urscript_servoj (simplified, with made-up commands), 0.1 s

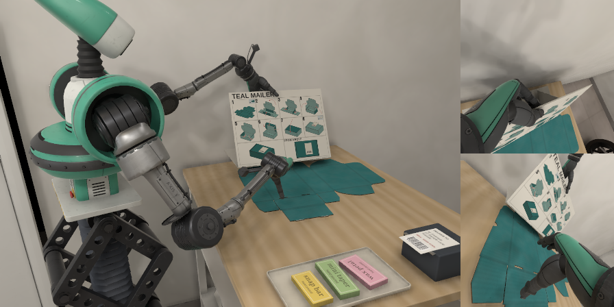R joints 20 24 -21 96 55 -46 -43, 559 -92 77, 40 19 -90, 52 75 40, 96, tips 16 -12 123, 21 105 124, 4 107 126, -13 107 121, -28 105 102. L joints 74 14 -24 47 24 -72 103, 774 218 302, 57 -60 -56, -34 -79 51, 0, tips 15 -39 124, 17 -52 126, 5 -51 123, -12 -50 121, -27 -49 109. Torso joints 318. Base. Camera -168 -1026 624, 46 81 -35, 86 -51 -5
right: servoj([0.3496, 0.4130, -0.3702, 1.6721, 0.9582, -0.8061, -0.7499])
right: rq_move(0)
right: set_thumb([0.016, -0.012, 0.123])
right: set_index([0.021, 0.105, 0.124])
right: set_middle([0.004, 0.107, 0.126])
right: set_ring([-0.013, 0.107, 0.121])
right: set_little([-0.028, 0.105, 0.102])
left: servoj([1.2845, 0.2422, -0.4124, 0.8261, 0.4256, -1.2546, 1.8035])
left: rq_move(255)
left: set_thumb([0.015, -0.039, 0.124])
left: set_index([0.017, -0.052, 0.126])
left: set_middle([0.005, -0.051, 0.123])
left: set_ring([-0.012, -0.050, 0.121])
left: set_little([-0.027, -0.049, 0.109])
set_torso([0.318])
set_base([0.000, 0.000, 0.0000])

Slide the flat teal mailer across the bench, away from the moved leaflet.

right: servoj([0.3363, 0.3286, -0.3054, 1.5893, 1.1503, -0.6686, -0.8671])
right: set_index([0.021, 0.107, 0.124])
right: set_ring([-0.013, 0.106, 0.121])
left: servoj([1.2836, 0.2441, -0.4105, 0.8319, 0.4278, -1.2596, 1.8049])
left: set_thumb([0.020, -0.068, 0.110])
left: set_index([0.020, -0.034, 0.118])
left: set_middle([0.005, -0.046, 0.120])
left: set_ring([-0.012, -0.047, 0.120])
left: set_little([-0.028, -0.049, 0.109])
set_base([0.000, 0.000, -0.0002])
